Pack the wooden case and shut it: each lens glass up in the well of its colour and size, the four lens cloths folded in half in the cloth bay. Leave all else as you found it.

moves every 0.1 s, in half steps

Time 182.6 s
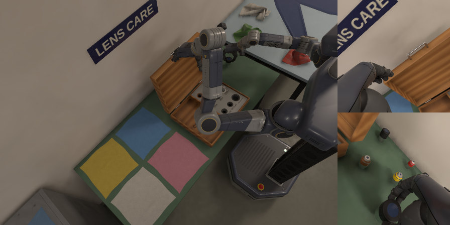C561 R567794501500600499410500544035t515521624i524571625m506570625r490541557l478541552e668754480 L499688406500600500575500434096t515512623i521394624m504394625r487393622l472396602e513697341

R502442496t501512498e494474518
R502436490l500501499e494474518
R503438482r500501499e493476517
R503450463e494484511
R502466445e493494504
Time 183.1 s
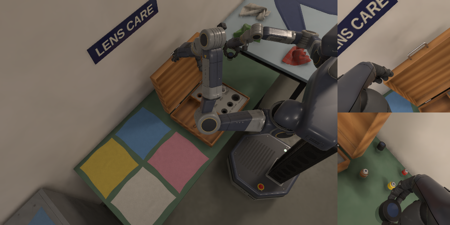C561 R567779495500600500410500544035t515521624i524571625m506570625r490543556l478542551e667748484 L499688407500600500575500434096t515512623i521394624m504394625r487393622l472396602e513697341

R502482426e492504499
R503494415e489510496
R504498410e483514493
R504498410e479512494
R505498411502500499500e472512495
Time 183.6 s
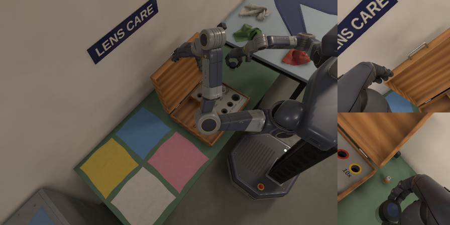C561 R567778474500600500410500544035t515521624i524571625m506570625r490543555l478542551e664750482 L499688406500600500575500434096t515512623i521394624m504394625r487393622l472396602e513697341

R505498411e465512496
R503500412500500500500e461512494
R504500410e457512493
R504498410e447510491
R505498411500500500500e441510487
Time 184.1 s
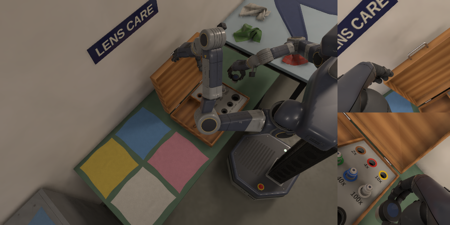C561 R568778447500600500410500545035t515521624i524571625m506570625r490543555l478542551e652754480 L499688406500600500575500434096t515512623i521394624m504394625r487393622l472396602e513697341

R504498417e440510486
R503500424e442508482
R503506436e450508482
R505510448
R504520465
